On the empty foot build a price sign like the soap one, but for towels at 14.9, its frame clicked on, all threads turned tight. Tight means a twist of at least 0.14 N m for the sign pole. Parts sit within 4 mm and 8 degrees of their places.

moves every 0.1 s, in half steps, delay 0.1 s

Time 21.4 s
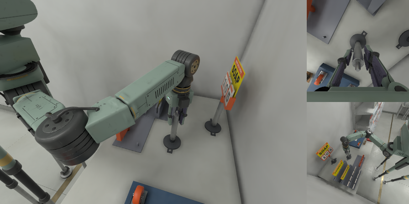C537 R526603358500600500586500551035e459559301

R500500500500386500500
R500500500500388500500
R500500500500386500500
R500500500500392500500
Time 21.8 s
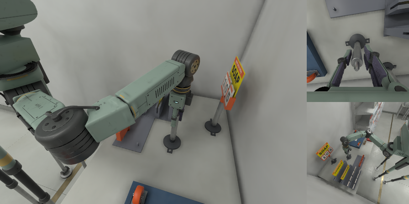C537 R526603358500600500522500597035e459560301

R500500500500402500484
R500500500500428500500
R500500500500454500500
R500500500500478500500
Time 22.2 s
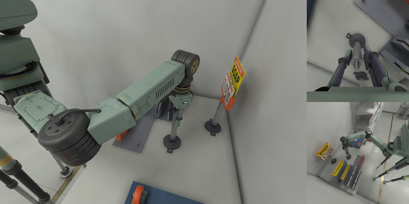C537 R526603358500600499460500592025e459562301

hold
hold
R499500504502500501494
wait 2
R501500504500538500500
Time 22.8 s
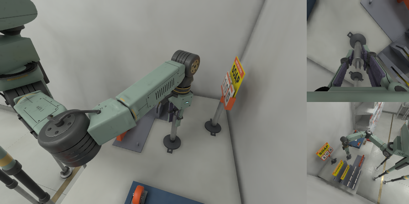C537 R526603358500600499456500590024e459562301

R501500504500578500500
R501500504500602500500
R501500504501610498500
R501500504501616498500
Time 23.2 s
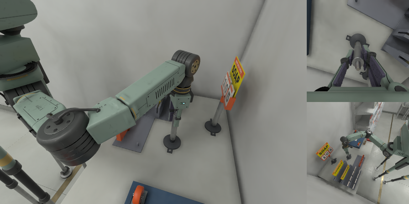C537 R526603358499600500508500600024e459560301

R501500504500614500500
R501500504500616500500
R499500504500618500500
R499500504500616500500
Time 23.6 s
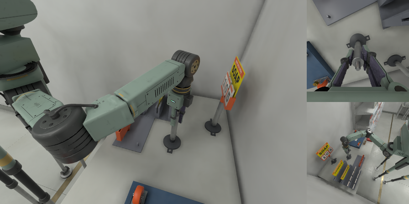C537 R526604358500600500577500564024e458557301

R499500502500616500500
R499500502500614500500
R499500502500614500500
R499500502500616500500
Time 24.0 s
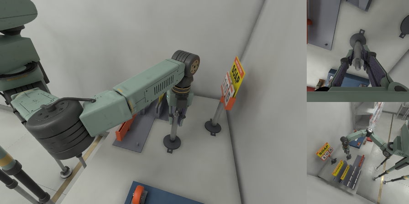C537 R526604358500600500599500488024e457553301

R499500502500614500500
R497500501500616500500
R497500503500614500500
R497500503499614502500
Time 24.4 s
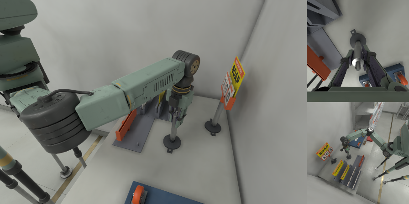C537 R527604358500600500561500420024e456548302

R497500503499616502500
R497500503499614502500e497488503
R497500503500616500500e500500500
R497500503500616500500
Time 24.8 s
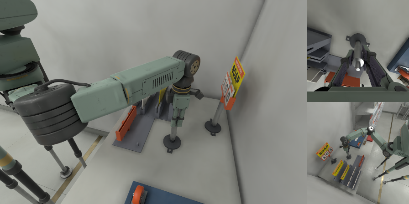C537 R527604358500600500484500401024e455546302

R497500503499614502500e499498502
R496500505499618502500e502504501
R496500505501612503500
R496500505502584501500
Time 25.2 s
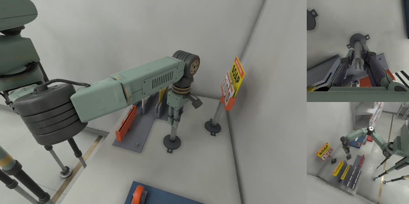C537 R527604358500600499418500443024e455545303

R496500505502558501500e501504498
R496500505500544500500e506520496
R498500506502540501500
R498500506502538501500
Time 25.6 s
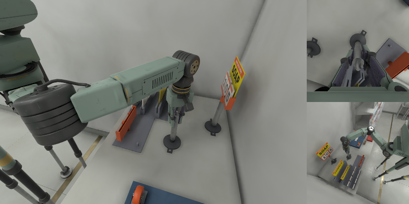C537 R527604358500600499402500480024e456546302

R498500506502544501500
R498500506502562501500
R498500506502580501511
R498500506502570501500
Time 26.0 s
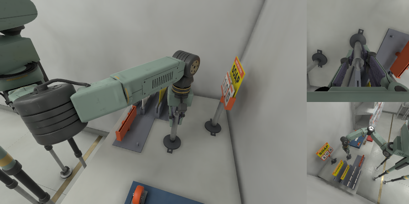C537 R527604358500600500403500524026e455544303

R499500504500550500500
R498500499500526500500
hold
R501500498
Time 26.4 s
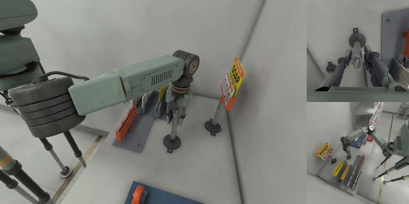C537 R526604359500600500411500545035e454542304

hold
hold
hold
R500500500500462500500
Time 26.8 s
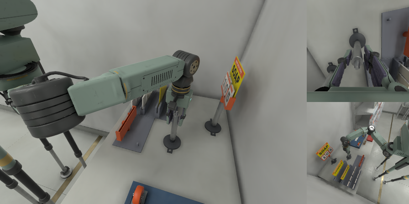C537 R526604358500600500410500543035e454542304

R500500500500422500500
R500500500500400500500
R500500500500392500500e509532492
R500500500500388500500
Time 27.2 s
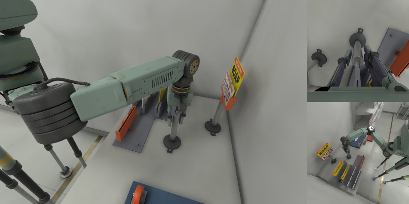C537 R526604358500600500401500483035e456546302

R500502500500386500500
R500500500500386500500
R500500500500386500500
R500500500500388500500
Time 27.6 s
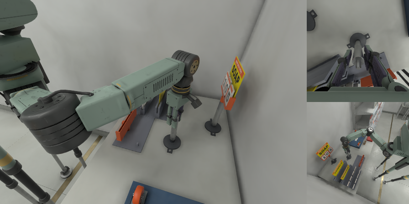C537 R526604358500600500452500412035e457551301

R500500500500384500500
R500500500500386500500
R499500502502388501500
R500500500500388500500
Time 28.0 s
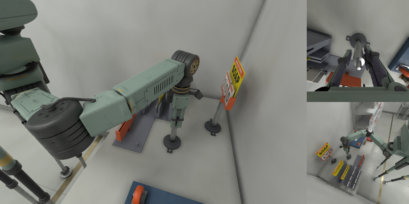C537 R526604358500600500531500405035e458555301

R500500500500386500500
R500500500500386500500
R500500500500388500500
R500502500500386500500
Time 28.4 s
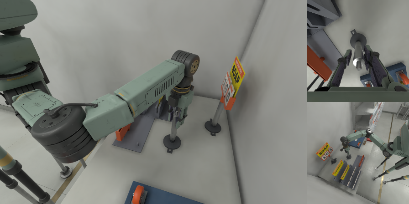C537 R526604358500600500585500448035e458558301

R499500502500386500500e498496499
R500500500500384500500
R500498500500386500500
R500502500502386501500
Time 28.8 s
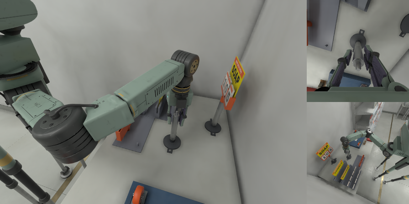C537 R526604358500600500596500526035e459559301

R500500500500388500500
R500500500500388500500e499490502
R500500500500386500500e496480501
R501500498500388500500
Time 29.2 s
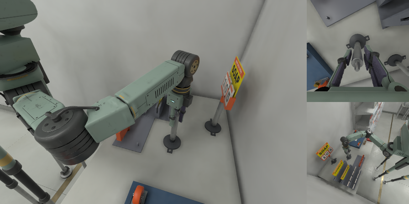C537 R526604358500600500540500592035e459558301

R500500500500386500500
R499500502500392500500
R500500500500404500484
R500500500500428500500
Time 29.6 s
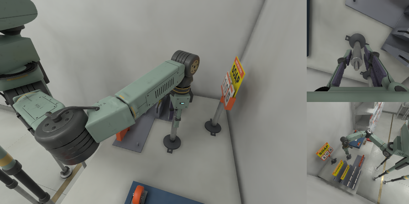C537 R526604358500600500475500597035e459560301

R500500500500452500500
R500500500500478500500
hold
hold
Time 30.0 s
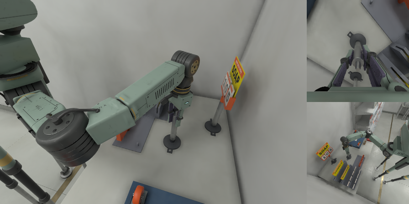C537 R526604358500600499454500589024e459561301

hold
R501500504502500501494
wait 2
R498500506500540500500
R498500506500578500500
R501500504500602500500
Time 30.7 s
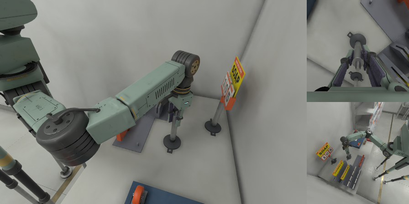C537 R526604358500600499470500595024e459560301

R501500504500612500500
R501500504500616500500
R501500504500616500500
R499500504500618500500
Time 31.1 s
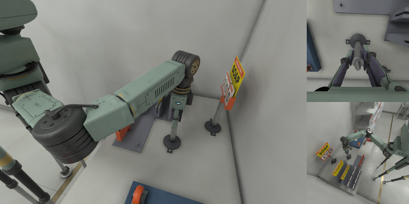C537 R526604358499600500554500584024e458557301

R499500504498614499500
R499500504500614500500
R499500504500614500500
R499500502500616500500
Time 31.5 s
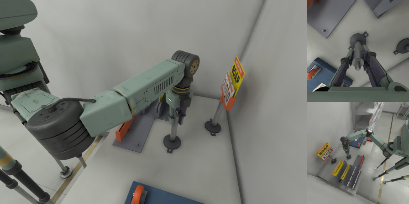C537 R526604358500600500596500530024e457553301

R499500502500616500500
R499500502500616500500
R499500502500616500500
R497500501500616500500
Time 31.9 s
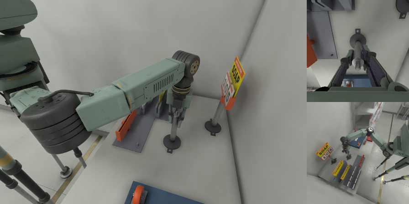C537 R527604358500600500588500452024e456549302

R497500503500616500500
R497500503500616500500
R497500503499616502500e499498502
R497500503499618502500e502504501
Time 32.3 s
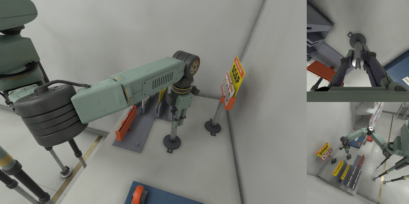C537 R527604358500600500516500401024e455545303

R497500503499616502500
R497500503500616500500e502502501
R497500503500616500500
R496500505501616503500e499494502
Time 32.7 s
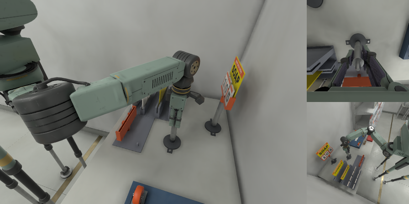C537 R527604358500600499439500421024e455545303

R496500505501616503500e501504498
R496500505500614500500e503508499
R496500505500612500500
R498500506502610501500
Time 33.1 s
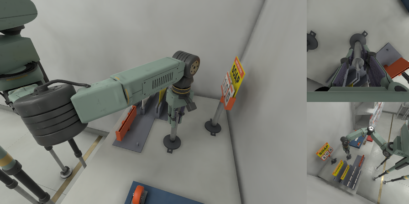C537 R527604358500600499402500478024e455545303

R498500506502600501511
R498500506502574501500
R497500501500548500500
R501500498500524500500
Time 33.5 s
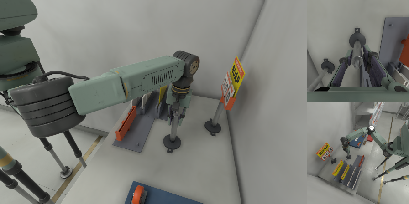C537 R526604359500600500409500542035e454541304

hold
R500500500
hold
R500500500500494500500
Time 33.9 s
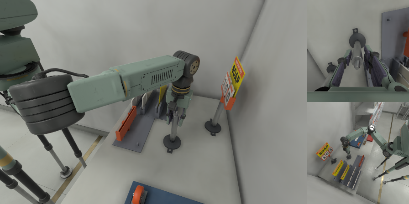C537 R526604358500600500411500545035e454541304

R500500500500462500500
R500500500500426500500
R500500500502402501500
R500500500500392500500
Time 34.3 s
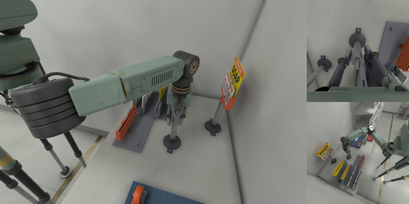C537 R526604358500600500400500503035e455543303

R500500500500386500500
R500500500500386500500
R500500500502386501500
R500500500500386500500
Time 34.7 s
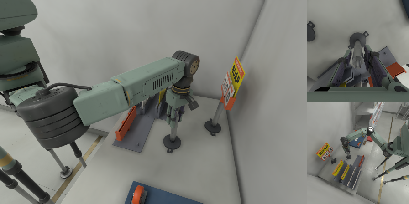C537 R526604358499600500436500423035e456548302

R500500500500388500500
R500500500500386500500
R500502500502386501500
R500500500500388500500
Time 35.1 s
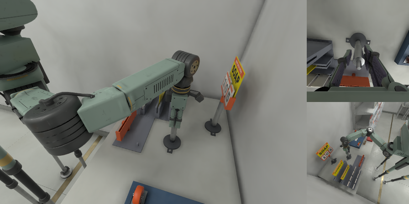C537 R526604358499600500502500400035e457553301

R500500500500388500500
R499500502500386500500
R500500500500386500500e505526497
R500500500500384500500
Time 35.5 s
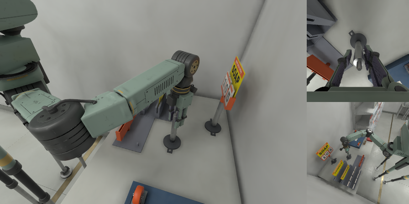C537 R526604358500600500580500440035e458557301

R500500500502388501500
R500500500502388501500
R500500500500388500500
R500500500500386500500e497486501
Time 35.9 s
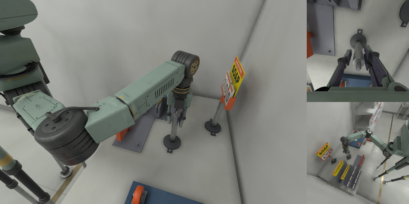C537 R526604358500600500599500516035e459560301

R500502500500388500500
R500500500500386500500
R500500500500384500500
R502500501500386500500
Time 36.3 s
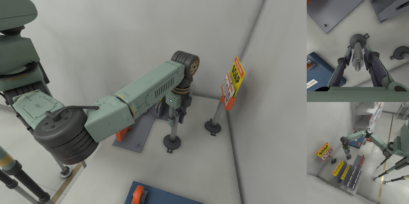C537 R526604358500600500557500582035e459560301

R500500500500388500500e496488499
R500500500500386500500e497482501
R500500500500394500500
R500500500502402501484
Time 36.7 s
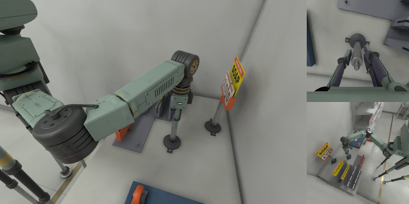C537 R526604358500600500492500600035e459558301

R500500500502426501500
R500500500500452500500
R500500500500478500500
R499500504500492500500
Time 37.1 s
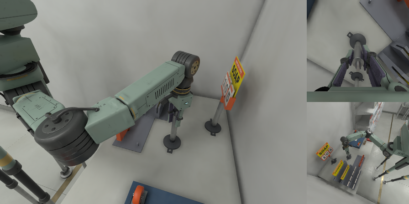C537 R526604358500600500455500589024e459560301

hold
R499500504500500500494
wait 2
R501500504500540500500
R501500504500578500500
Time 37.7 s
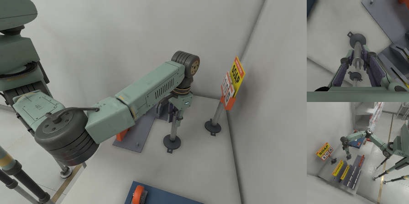C537 R526604358500600500456500590024e459560301

R501500504500602500500
R499500504500612500500
R499500504500614500500
R501500504500618500500
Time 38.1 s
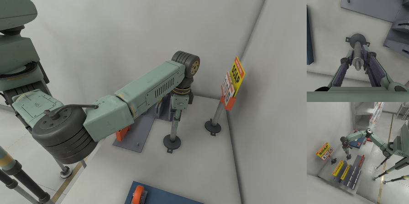C537 R526604358500600500535500594024e458557301

R501500504500618500500
R499500504500612500500
R499500504500584500500
R499500502500558500500
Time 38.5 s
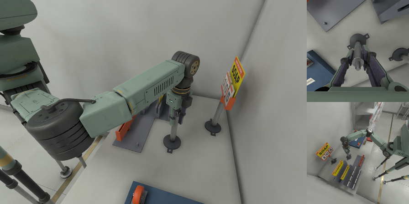C537 R526604358500600500586500551024e457554301

R499500502500544500500
R499500502500542500500
R499500504500540500500
R499500502500544500500
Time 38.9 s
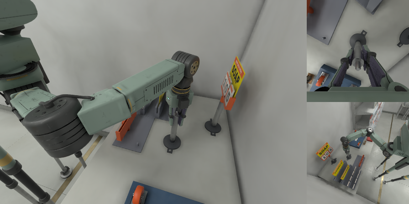C537 R526604358500600500597500522024e457552301

R499500502500570500500
R499500502500596500500
R499500502500612500500
R499500502500614500500
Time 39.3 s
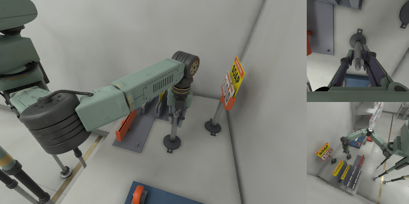C537 R527604358500600500595500470024e456549302

R499500502499616502500
R497500503499612502500
R497500503500586500500e497492501
R497500503500558500500e501510496
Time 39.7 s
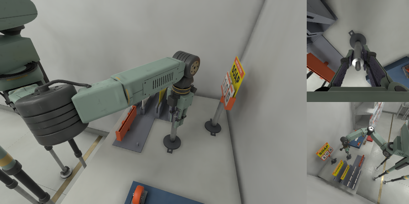C537 R527604358500600500547500412024e455545303

R497500503500544500500
R497500503499540502500
R497500503499538502500
R497500503500544500500
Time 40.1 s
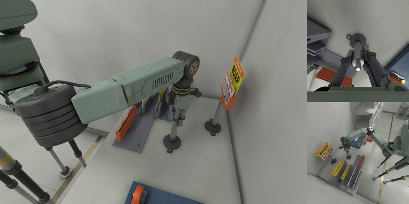C537 R527604358500600500518500402024e455545303

R497500503500570500500e501506498
R497500503500596500500e503512497
R497500503501612503500
R497500503501610503500e499496502
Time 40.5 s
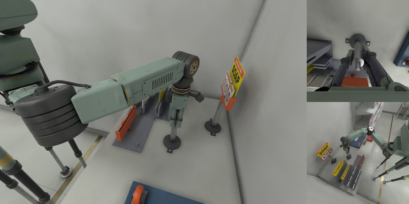C537 R527604358500600499466500406024e455546303

R496500505502586501500e504510499
R496500505500556500500
R496500505502542501500
R496500505502540501500
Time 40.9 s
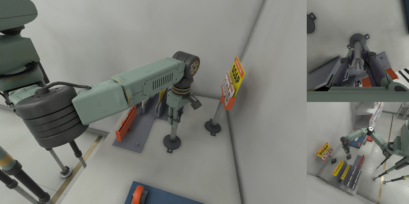C537 R527604358500600499422500437024e455546302

R496500505502540501500
R496500505502544501500
R496500505502568501500e503508499
R498500506502594501500e503514497
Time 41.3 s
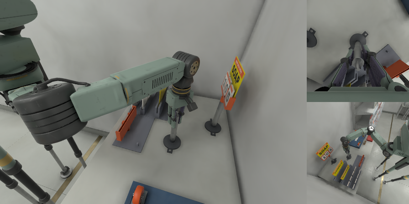C537 R527604358500600499407500464024e455545303

R498500506502606501500
R498500506502600501511
R498500506500576500500
R499500504500550500500
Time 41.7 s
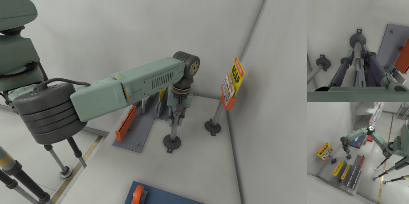C537 R526604358500600500405500531027e455543304

R498500499500524500500
hold
R500500500
hold
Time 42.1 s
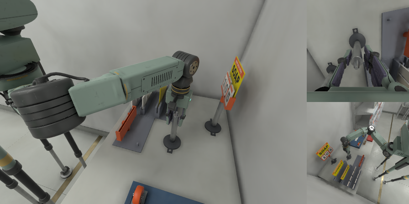C537 R526604358500600500411500545035e455542304

hold
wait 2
R500500500500462500500
R500500500500424500500
R500500500502400501500e508530490
